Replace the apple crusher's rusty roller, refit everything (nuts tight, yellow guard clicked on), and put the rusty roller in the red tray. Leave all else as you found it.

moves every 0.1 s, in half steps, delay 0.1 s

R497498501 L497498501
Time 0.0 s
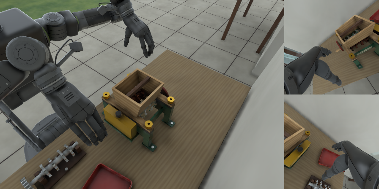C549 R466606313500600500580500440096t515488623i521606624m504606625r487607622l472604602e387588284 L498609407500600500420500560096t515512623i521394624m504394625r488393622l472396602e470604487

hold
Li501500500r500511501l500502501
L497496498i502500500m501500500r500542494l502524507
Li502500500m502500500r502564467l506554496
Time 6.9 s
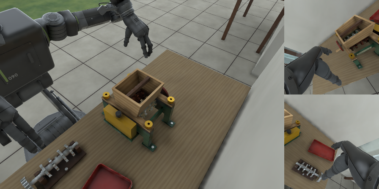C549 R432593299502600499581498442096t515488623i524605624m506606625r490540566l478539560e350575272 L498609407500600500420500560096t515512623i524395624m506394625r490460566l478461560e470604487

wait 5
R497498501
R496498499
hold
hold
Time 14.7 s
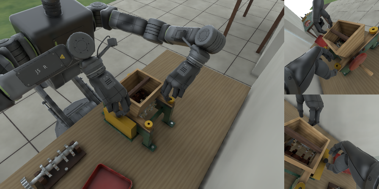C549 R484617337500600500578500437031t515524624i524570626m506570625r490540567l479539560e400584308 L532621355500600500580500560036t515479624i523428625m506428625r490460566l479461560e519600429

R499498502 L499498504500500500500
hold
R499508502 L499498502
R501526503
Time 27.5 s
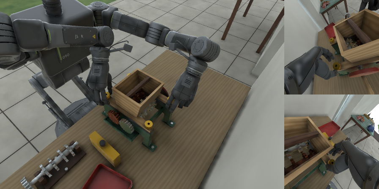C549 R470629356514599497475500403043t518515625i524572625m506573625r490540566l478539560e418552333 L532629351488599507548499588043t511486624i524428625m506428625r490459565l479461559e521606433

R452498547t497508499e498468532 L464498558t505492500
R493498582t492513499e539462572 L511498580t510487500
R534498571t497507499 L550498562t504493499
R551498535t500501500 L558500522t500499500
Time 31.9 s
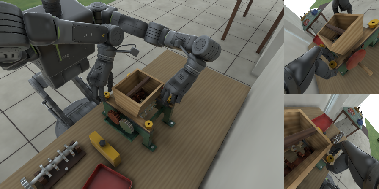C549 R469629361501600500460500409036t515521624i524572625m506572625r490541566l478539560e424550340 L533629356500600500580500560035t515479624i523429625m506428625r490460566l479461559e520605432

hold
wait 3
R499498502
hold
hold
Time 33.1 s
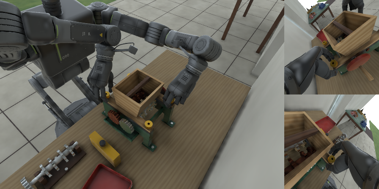C549 R471629360507600498468500405036t515521624i524572625m506572625r490541566l478539560e422549340 L534629355494600505563500578036t515479624i523428625m506427625r490460566l479461559e521605433

R457498474499494494500 L453498483e504518508
R435498507 L439498519
R459500554t495508499e510482528 L472498560t504491500
R502498583t492512499 L520496578499500502500t507488500
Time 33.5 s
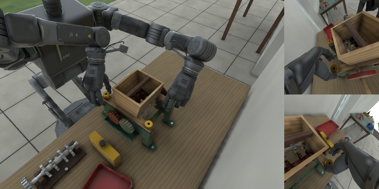C549 R465630358513599497475500403043t519514625i524572625m506572625r490541566l478539560e415547337 L528630354488599507548499588043t512485625i523428625m506427625r490460566l479461559e524610440

R539498567t498505499 L554496556t502495500
R550500526t500501500 L555502515t500499500
R559500494t501499500i501489499 L556502482t499501500m499509499
R557500480i501482499 L550504469m497514498
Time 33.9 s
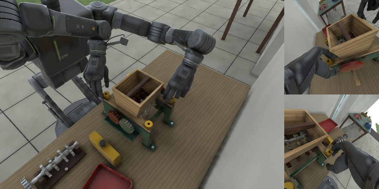C549 R468629367513599495473499404042t514523624i522587626m506572625r490541566l478539560e423547343 L533629361487599506549501587040t516477625i523428625m509416627r490460566l479461559e525610443

R527500453i500482498 L512504450m498514498
R478502432i500492499m502488498 L461502440t500501500i498510499m499505499
R431498449i500501500 L419494467499500497500m500499500
R414494495i500504501m500499500e450482481 L416490514i500501500m501497500e520534545
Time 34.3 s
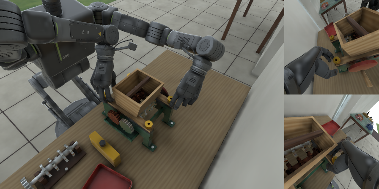C549 R472630357513599497474500403033t515522624i524567624m506572625r490541566l478539560e417549336 L535630351486599507548500588034t515479625i523428625m506431625r490460566l479461559e521607433

R453496555i500504501 L467494564e531530572
R501496585t490510499 L520496581t509490500m500498500e528516569
R542498567i500501500 L555498554i500499500
R554502524t500501500 L557502512t500499500
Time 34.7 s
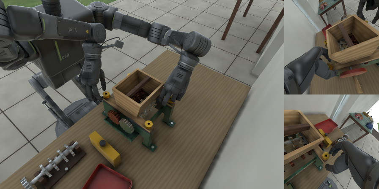C549 R465629366513599496474499403038t514521624i524577626m506572625r490541566l478539560e421546343 L530629362488599506548500588038t515479624i523428625m507424626r490460566l479461559e526610444

R562502494i501490499 L557504480m499508499
R558502479i501482499 L553506468m498514498
R527500453i500482498m501497500 L513504451i498505500m499513498
R481502432m503489498 L462504441i498509499m499505499
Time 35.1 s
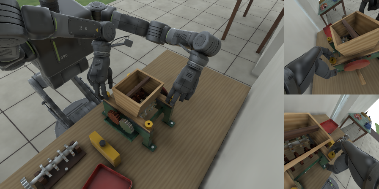C549 R472629364513599496473499404042t515521624i524576626m504582626r490541566l478539560e424548343 L537629358487599507549501587041t515479625i526420626m507426626r490460566l479461559e523606438

R431498449i500501500m501492498 L420496465i499507499m500499500
R417494495i500504501m501499500e450482481 L415492513i500501500m500497501
R453496555i500505501e508480527 L467494564
R501496585t490511499e553488557 L519496583t510490500
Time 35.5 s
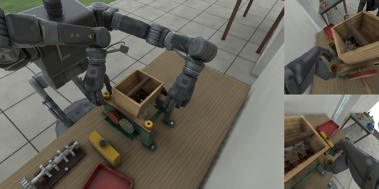C549 R465629358514599497475501403042t520514625i524571625m507571625r490541566l478539560e416546337 L528630354488599507548500588043t510486625i523429625m506429625r490460566l479461559e524610440

R540498566t497505499 L557498555i500499500
R554502524t500501500 L557502512t501499500
R560502492i501489499 L558504479t499500500m499508498
R559502480i501482499 L554504469m497513497
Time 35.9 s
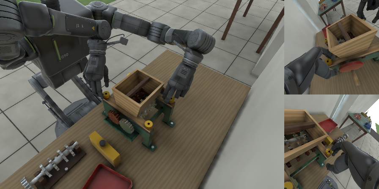C549 R468629367513599495473499404042t514522624i522587626m507572625r490541566l478539560e422546344 L533629361488599506549501587041t516478624i524428625m508417627r490460566l479461559e525610443

R531500461i499482499m501497500 L518504459m498513497
R486502445i499490499m502489498 L471504454i497509499m500505499
R436498462i500501500m501492498 L428498478i498508499m501499500e503518507
R416496499i500504501m501498500 L417490516i500502500m501497501
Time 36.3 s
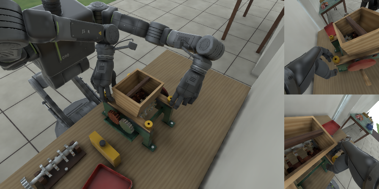C549 R474630360513599497474500403033t515521624i523567625m506573625r490541566l478539560e422549340 L537630354487599507548500588035t515478624i524427625m506431624r490460566l479461559e521606434

R452496540i500505501m500501501 L461494551i501499500
R499496555t497504499e532490538 L511496556
R538500540t499501500 L547500531
R550500512m500501500 L552502501
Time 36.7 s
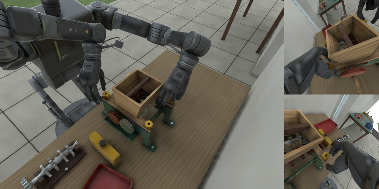C549 R464629364514599497475500403035t515521624i523572626m506572626r490541566l478539560e418546340 L529629360489599507548500588036t515479625i524428625m507428625r490460566l479461559e525610443

R556500492i501494499 L552502477
R554502484i501489499 L551502471501500498500m498508498
R532500478502506501500i500492499m501495499 L522500471499506494500m499507498
R497498472503514507500i500498500m500492498 L487498477494520491500i498506500m500502500
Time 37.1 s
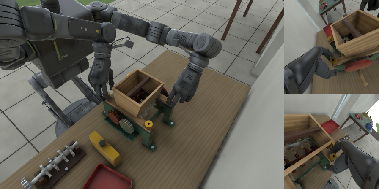C549 R474629363513599497474500404038t515521625i524572625m506577626r490541566l478539560e424549342 L538630356488599507549500587038t515479624i525424626m506428625r490460566l479461559e521605434

R471496483506522516500i500501500m500496499 L461494493488550485500m500499501
R462496499507522522500i500502500m500499500 L456494512483574482500i500501500
R473498508506516516500m500501500 L468496515487560487500m500499500
Li500499500
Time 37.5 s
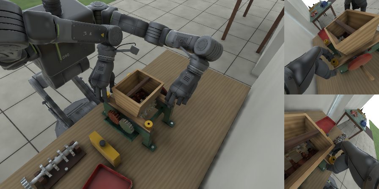C549 R471629360504600499463500407035t515521625i524571625m506571625r490541566l478539560e423549340 L534629355497600502571500570035t515478624i523429626m506428626r490460566l479461559e520604432

Rm500501500 Li500499500
hold
hold
R506498499496484488500 L508496496511460509500
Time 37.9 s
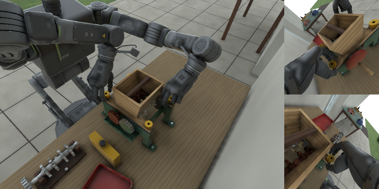C549 R469629361500600500459500409036t515521625i524572625m506572625r490541566l478539560e424550341 L533629356500600500580500561036t515478624i524428625m506428625r490460566l479461559e520605431

R512498493491472477500 L517496490517424518500e514504519
R507496483491472477500 L511498481515428517500
R494496477494484487500 L491498477508460510500
R460498488e467490485 L460498495
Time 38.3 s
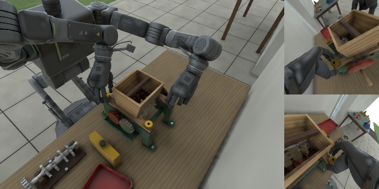C549 R471629359512599496473500404036t515521625i524572625m506572625r490541566l478539560e419548338 L534629353489599506551500586036t515478624i524428625m506428625r490460566l479461559e521605433

R437498511e470484494 L443498524502496501500
R456498540e499486516 L468498551
R498498557t496506499e533494534 L508496556t504494500
R535500541t499502499e544504532 L543498533t501498500
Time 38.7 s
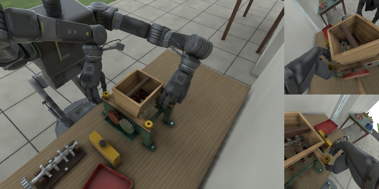C549 R464629362514599496475500403037t515520625i524572625m506572625r490541566l478539560e418546340 L528629358488599507548499588037t515479625i524428625m506428625r490460566l479461559e525610442

R547500512e534510518 L549500502
R554500491t501500500e523512506 L552500477t500501500
R550500483i500490499 L544502470m499509498
R518500469 L509500465i499505500
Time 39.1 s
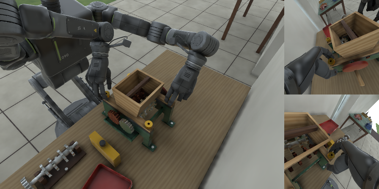C549 R472629363513599496474499403039t515522624i524574625m506578626r490541566l478539560e423548343 L536629357487599507549500587039t515478625i525422626m507426626r490460566l479461559e522605436

R474498456i500499500m500494499 L466498465i499507499m500501500
R434496470 L430496486i500502500
R421496503i500501500m500499500 L423496521
R456498540i500501500m500501500 L465498549i500499500m500499500
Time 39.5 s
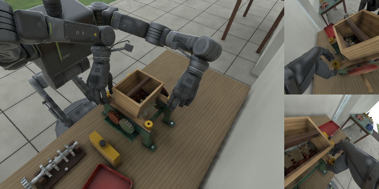C549 R470629358513599497475500403037t516520624i524571625m506572625r490541566l478539560e418547338 L533629353487599507548500588037t514481625i524429625m506428625r490460566l479461559e521606434

R504500555m500501500 L514498555t501495499e520510549
R538500540 L548498532t500498500
R547500512 L551498503
R552500491i500494500 L551500479m499506499
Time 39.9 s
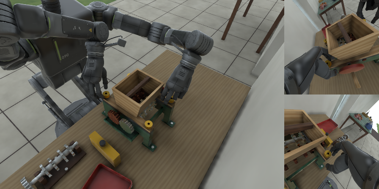C549 R467629365513599496474499403039t515521624i524578626m506572625r490541566l478539560e420546342 L531629361488599507549500587038t515478624i524428625m507422626r490460566l479461559e525610443

R552500484503500499500i499490499 L545500472501500498500m499510498
R527500477503506502500m501494499 L519500472499506494500m499506499
R495498472503514507500i500499500m500493499e493504488 L485498476494520491500i499507500m500501500
R469492482504522515500m500498500e493500493 L460494492488552485500i500504500
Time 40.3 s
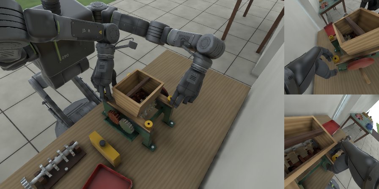C549 R475630361511599497472500404035t515522624i524571625m507573625r490541566l478539560e423549341 L539630355489599507551500586036t515478625i524427625m506429625r490460566l479461559e521604433

R462488499507524522500i500502500e502502501 L456490512483574482500i500501500
R476494508508516517500i500501500m500501500 L470492516487560487500i500499500m500499500
R491496506m500501500
hold
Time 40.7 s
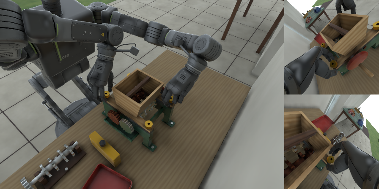C549 R469628361501600500460500408035t515522624i524572625m506572625r490541566l478539560e423549341 L533629356500600501578500562035t515478625i524429625m506428625r490460566l479461559e520604432

hold
R497498501
hold
Rt500502500i500498500m500498500 Lt500496500i500503500m500502500
Rt500508500i500492500m500492500 Lt500491500i500509500m500508500
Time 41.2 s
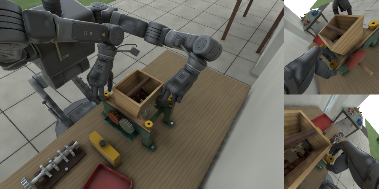C549 R469628361500600500460500409035t515522624i524572625m506572625r490541566l478539560e423549341 L533628356500600500580500560035t515478625i524428626m506428625r490460566l479461559e520604431

Rt500511500i500488500m500488500 Lt500487500i500513500m500512500
Rt500511500i500488500m500488500 Lt500488500i500512500m500512500
Rt500502500i500499500m500500499 Lt501495498i500502499m500500499
Rt501512496i499497498m499497497r500500498l501500498 Lt502484494i498506497m500503497r500500498l500500498
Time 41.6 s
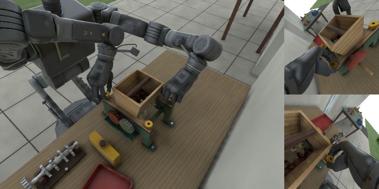C549 R469628361500600500460500409021t515527625i524563626m507563626r490541566l478539560e423549341 L533628356500600500580500560020t514472626i524437627m506437626r490460566l479461559e520604431

Rt502523491i498493496m499493495r500500497 Lt504473489i498510495m499507495r500500497
Rt503527489i498488495m499489495l501500497 Lt504473489i498513495m499510495l501500497
R497498501500496500500r500500497 L494496501500496500500t504472489i498516494m499512495r500500497
R496496499498480499500i498485495m500487495r500500497l500500498 L494496501500472500500t503474490r500500497l501499498
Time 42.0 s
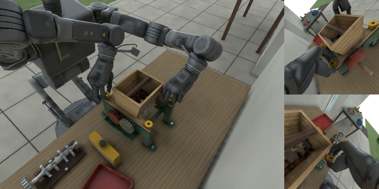C549 R469628361500600500460500408019t516531623i524565625m506564624r490540563l479539557e423549341 L533629356500600500579500561018t515469624i524435625m505436624r490460563l479461556e520604431

R496496499498462499500t502525491r500500497l500500498 L496494499500446500500m500511496l500500498
R496494499498446499500r500500497l500500498 L496494499498420499500t504473489i497516495r500500497l500500498e531532572
R498494499500438500500r500500497l501501498 L496492499498410499500
R498494499500438500500 L494494501498412499500r500499497l500499498
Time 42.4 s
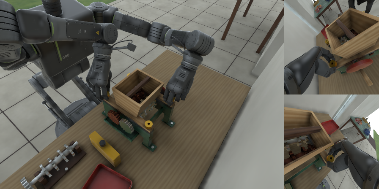C549 R469628361500600500486500401018t515530624i524564625m506563624r490540560l479540555e420549339 L533628356500600500551499586018t514469624i524435625m505437624r490460560l479460554e524608440

R497496501500448500500t503526490i497486496r500501497l500501498 L496496499499424502500
R497498501500468500500 L497496501499450502500
Lt503474490r499499498l500499498
Rr499501499l500501499
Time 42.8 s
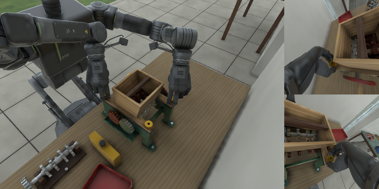C549 R469628361500600500516500401019t515530624i523564625m506563624r490541557l479541552e415549334 L532627356500600500509500600018t515469624i524435626m505437625r490459558l479459553e527611449

hold
Lr500498499
Rr500501499l500500499
hold
R496488499500494500500 L500490500
R494472498500488500500 L502476501
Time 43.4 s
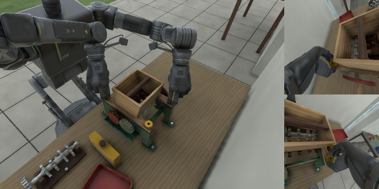C549 R469628361500600500516500401019t515530624i523564625m506563624r490542556l478542551e415549334 L533628356500600500509500600018t515469624i524435626m505437625r490457556l478459551e527611450

R484468494501466498500e448492477 L513470509500502500500
R472478491501436498500e418508450 L531476518500504500500
R462490484500410500500e390532426 L554488531500506500500
R459496482500398500500e371554416 L569496537500506500500
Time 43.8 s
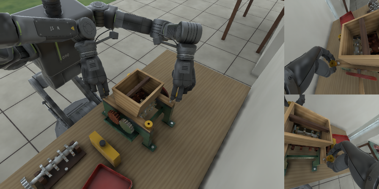C549 R465623359500600500552500414019t515530624i523564625m506563624r490542556l478542551e400550326 L538623359500600500511500599018t515469624i524435626m505437625r490457556l478459551e528608450

R459498482500394500500e362574419 L573506539500506500500
R458498484501394498500e357592430 L565518536501506498500
R460500485500396500500e365598446 L550540529
R462502484499402497500e382594467 L534558521
